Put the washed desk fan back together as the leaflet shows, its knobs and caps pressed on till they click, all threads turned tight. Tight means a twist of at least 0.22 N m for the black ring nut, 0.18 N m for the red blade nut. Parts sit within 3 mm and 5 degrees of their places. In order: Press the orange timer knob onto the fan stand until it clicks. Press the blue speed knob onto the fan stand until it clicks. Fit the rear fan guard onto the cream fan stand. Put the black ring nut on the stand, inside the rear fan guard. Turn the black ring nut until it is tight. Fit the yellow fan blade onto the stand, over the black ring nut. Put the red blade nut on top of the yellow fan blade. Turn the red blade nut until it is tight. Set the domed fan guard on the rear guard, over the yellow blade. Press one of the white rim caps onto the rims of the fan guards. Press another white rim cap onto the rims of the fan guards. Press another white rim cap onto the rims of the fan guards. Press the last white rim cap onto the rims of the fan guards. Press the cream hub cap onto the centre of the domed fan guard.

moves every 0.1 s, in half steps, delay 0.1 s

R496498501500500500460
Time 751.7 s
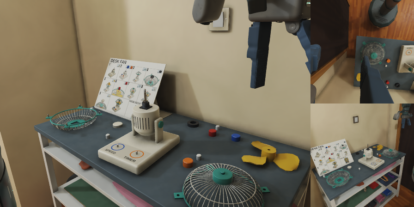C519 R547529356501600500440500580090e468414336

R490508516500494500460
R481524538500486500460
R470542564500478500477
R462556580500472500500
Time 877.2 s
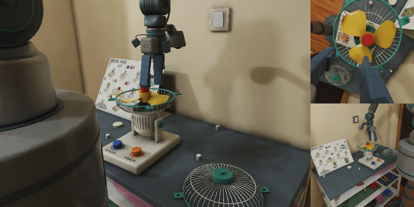C519 R504553446500600499551501586064e475412398

R575544412500474500500
R573552413500472500500
R571558412498470499500
R569560412499470497500
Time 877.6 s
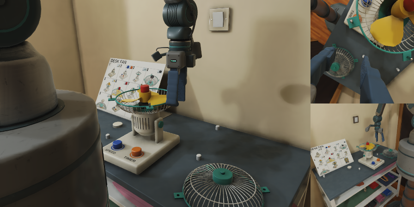C519 R521564427499600499531501595064e490418394

R564564412501470498500
R558568412501470498500
R554570413499472497500
R548572417499472497500
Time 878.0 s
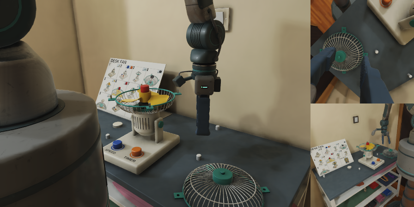C519 R535578408500600499509501600064e506428387

R534566433498476499500
R521556452500484500500
R510532476501492498500
hold
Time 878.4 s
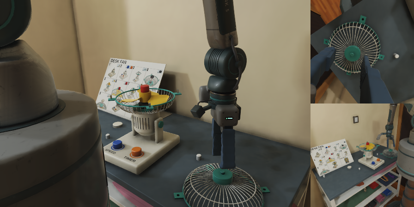C519 R542592395499600499494501600064e516438382

hold
hold
hold
R498498499
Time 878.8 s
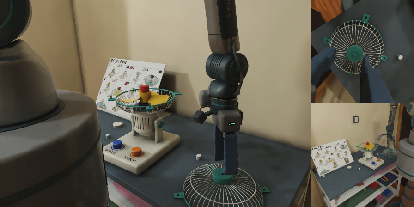C519 R542592394500600499493501600064e516438382

R497498501
hold
hold
hold
R495522502
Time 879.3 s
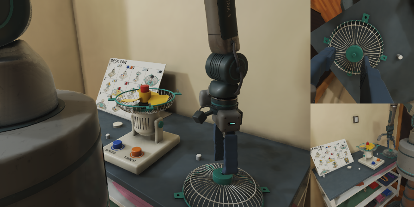C519 R542592395500600499493501600064e516438382

R494542504
R497546503
R497534501
R496518499
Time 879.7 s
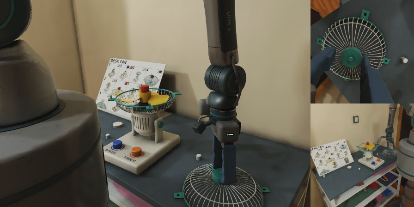C519 R542602395500600499493501600064e519446385

hold
hold
R498500499500500500460
R498500499500500500460
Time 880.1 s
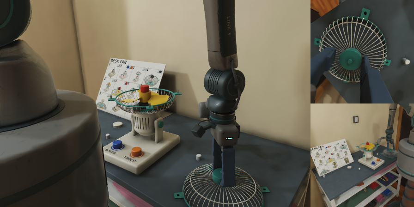C519 R542602395500600499493501600064e519446385

R498500499500500500460
R498500499498500499460
R498500499498500499490
R498500499500500500490
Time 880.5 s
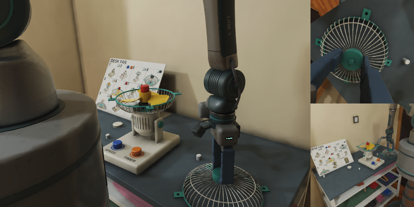C519 R542602395500600499493501600049e519446385

R498482499498500499490
R497452501
R491418507500500500500
R483394518
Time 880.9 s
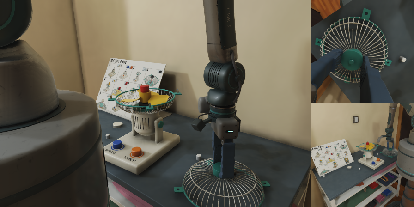C519 R541593396501600499493501600049e515438384

R477384530499498502500
R470386543499496502500
R465392553500496500500
R458396560500496500500
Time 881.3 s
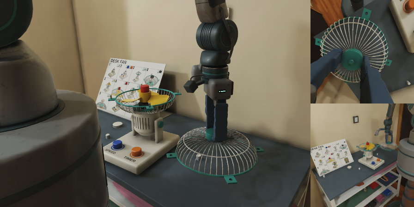C519 R535569405501600499491501600049e499419383

R454402565
R453408568499496502500
R451412574
R447418579
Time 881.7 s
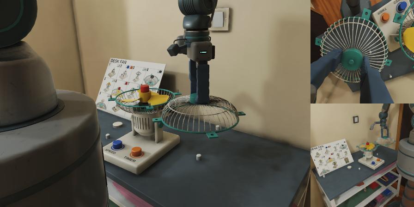C519 R525549419501600498489502599049e482408384

R441426583502498501500
R438434587
R433446589502498501500
R428458591
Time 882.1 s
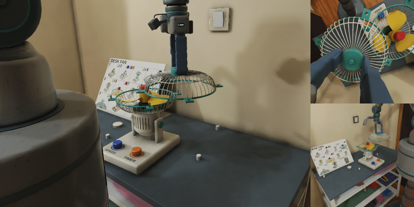C519 R512535438501600498488502599049e469403386

R422474591501496503500
R416490589501494503500
R419508580502494501500
R425524565
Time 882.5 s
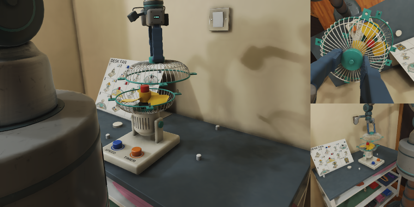C519 R494532457501600498484502599049e462405395

R444534544502496501500
R471536522
R492528506
R498516499
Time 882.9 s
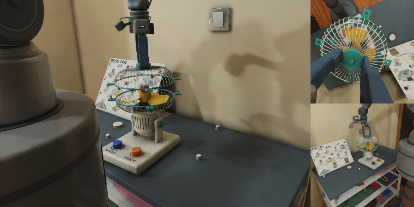C519 R487540464500600499483501598049e460409402

R499504497
hold
hold
hold
hold
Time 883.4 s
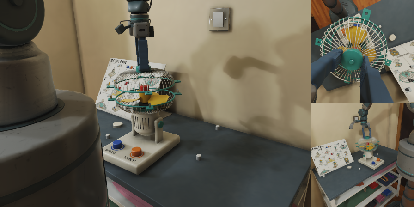C519 R487540464500600499483501598049e460409402

hold
R499496496
R500496494
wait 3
R499506496
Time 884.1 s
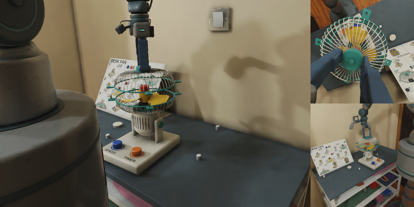C519 R487540464500600499483501598049e460409402

R500518494
R502524494
R501524496
R499520496
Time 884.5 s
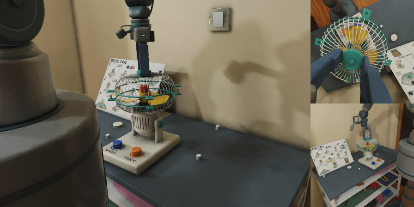C519 R487546464500600499483501598049e462412405

R498516495
R499514497
R499512497
R499510497
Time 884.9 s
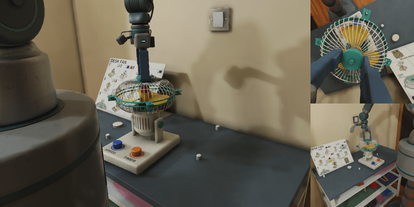C519 R487550464500600499483501598049e463413407

R499506496
R499502496
hold
hold
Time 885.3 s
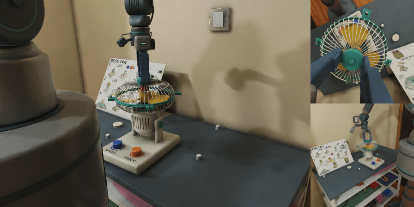C519 R487551463500600500483500598049e463414407

R499500496498498499511
hold
R499500497498500499500
hold
R499498497
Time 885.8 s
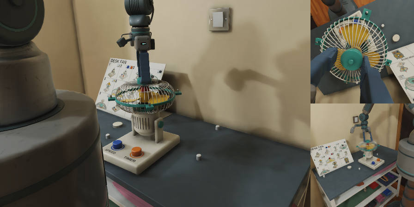C519 R487551463500600499482501598060e463414407

R500494500
R499478502
R498458499
R485452499
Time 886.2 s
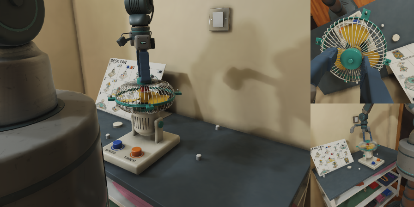C519 R487548464500600499482501598060e462412405

R464462507
R433480515500498500500
R403494523
R386512528500496500500
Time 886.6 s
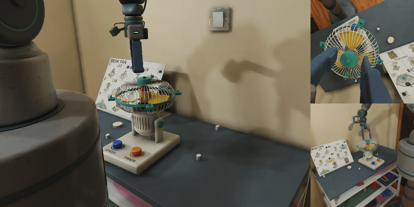C519 R476542467501600499481501598060e454410405

R385530532
R398552532
R415574532499498502500
R435594528
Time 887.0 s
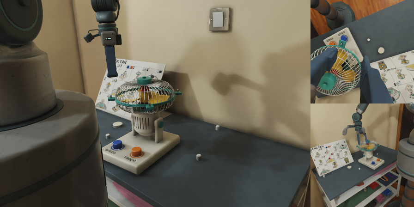C519 R453551474501600498480502598060e444417415

R455610520502498501500
R473618512
R489622502
R499624497
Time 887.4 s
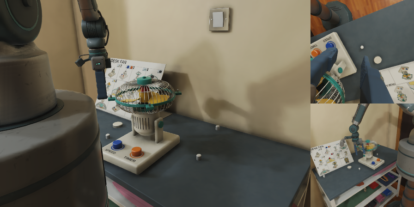C519 R444575479501600498478502598060e441434430

R501624496
R501610496
R501590496
R501560496
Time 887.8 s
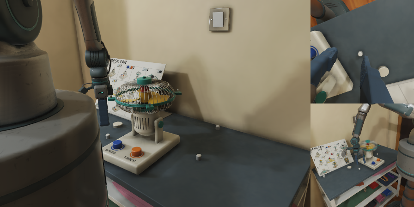C519 R443601479501600498478502598060e441452440

R501524496
hold
hold
R499498497
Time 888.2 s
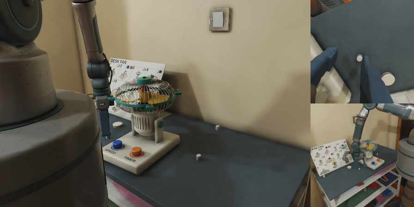C519 R444606479501600499478501598060e441455441

hold
hold
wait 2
R499502502500500500470
R499506504
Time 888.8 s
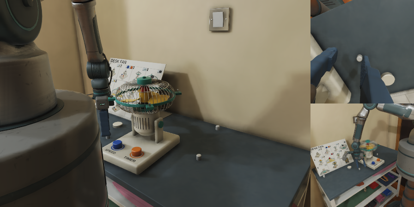C519 R444606479501600499478501598060e441456441

R497516501
R498524499
R499526497
R499524497
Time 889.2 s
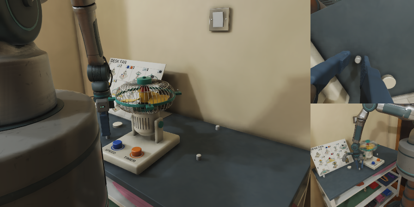C519 R443611480501600498478502598030e441460443

R499512496
R499502496
R501496498
hold
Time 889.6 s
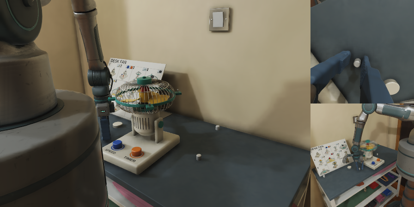C519 R443614480501600499478501598030e441462443

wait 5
R501496498500500500470
hold
hold
hold
